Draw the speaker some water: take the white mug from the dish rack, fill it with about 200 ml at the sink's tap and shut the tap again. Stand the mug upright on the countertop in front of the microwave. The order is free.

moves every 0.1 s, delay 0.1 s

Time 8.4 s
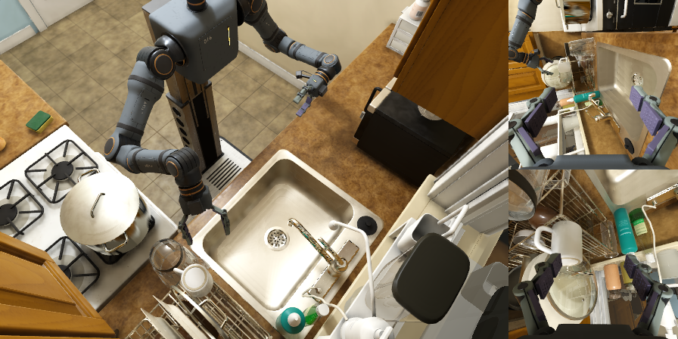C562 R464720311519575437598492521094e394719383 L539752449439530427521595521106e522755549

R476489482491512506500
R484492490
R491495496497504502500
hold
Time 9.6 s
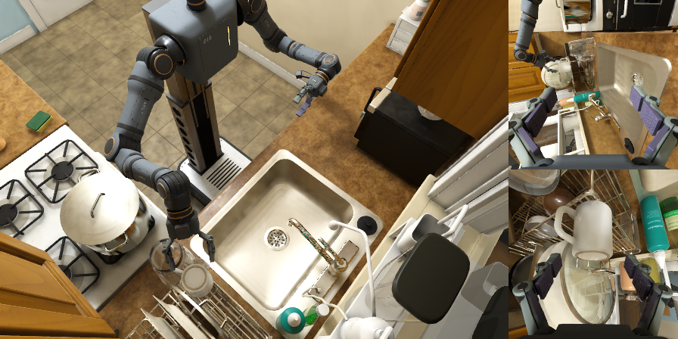C562 R456727293516574435597500524094e395720383 L539752449439530427522595521106e522755549

R505522480
R504517486
R503510492
hold
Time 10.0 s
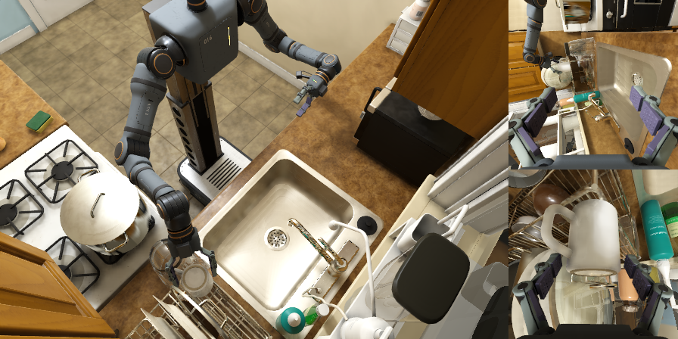C562 R457734287518575436596500527094e401724383 L539752448439530427521595521106e522755549

hold
hold
R499498502500500500460
R499498502500500500460
R499498502500500500460
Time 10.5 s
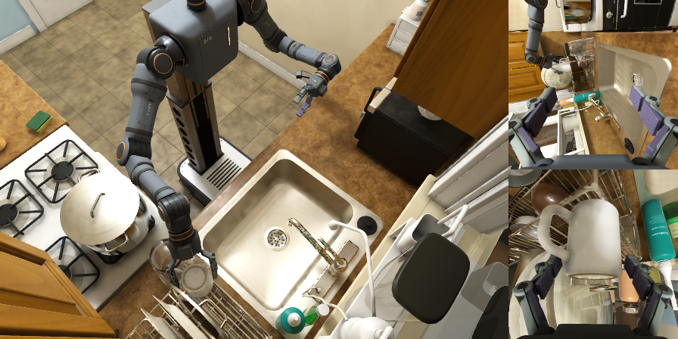C562 R457734287518575436596500527093e401724383 L539752449439530427521595521106e522755549

hold
R500499502499500500460
R499499502499500500460
R500499502500500500490
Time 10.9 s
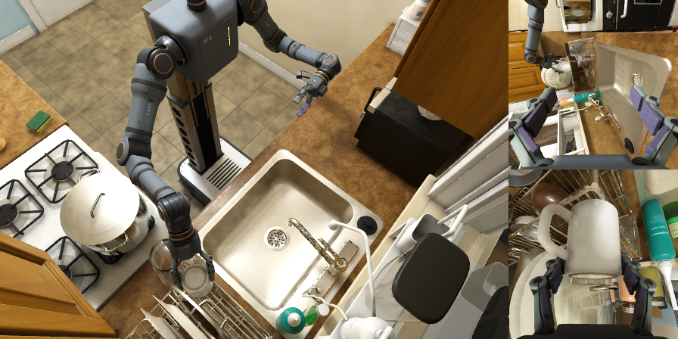C562 R457734287518574436596500527075e401724383 L539752449439530427521595521106e522755549

R500499502500500500490
R500499502500500500490
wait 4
R499489502
R500479503
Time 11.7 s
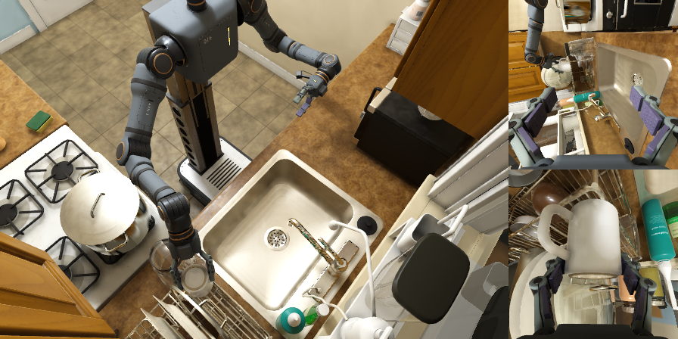C562 R457734287518574436596500527075e401724383 L539752449439530427521595521106e522755549

R502467510
R505462519
R507463527
R508469528
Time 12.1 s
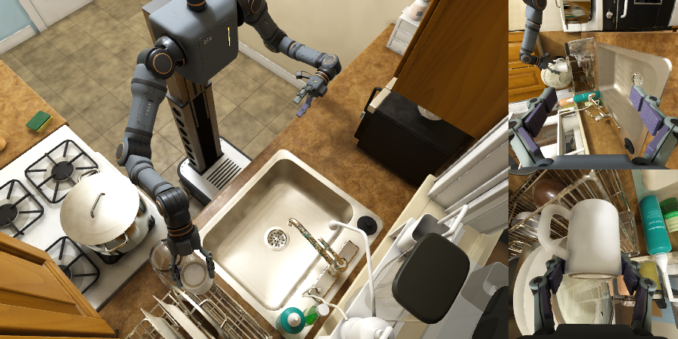C562 R459725290518574436596500527075e402721381 L539752448438530427521595521106e522755549

R505479521
hold
hold
hold
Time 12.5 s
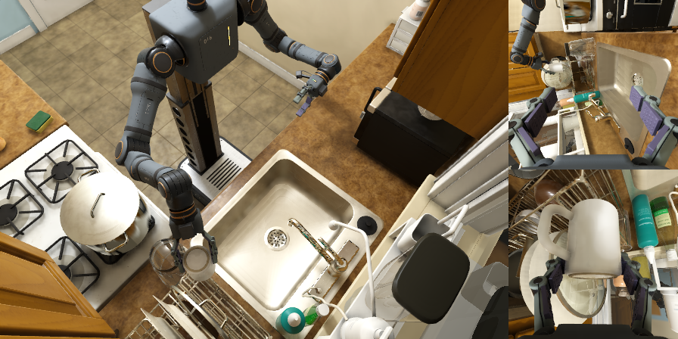C562 R460719296518574436596500527075e402720381 L539752449438530427521595521106e522755549

hold
R514504508500496499500 L503496497500498502500
R529511515501491497500 L507492491501496505500
R545518522502486495500 L511488483501494508500
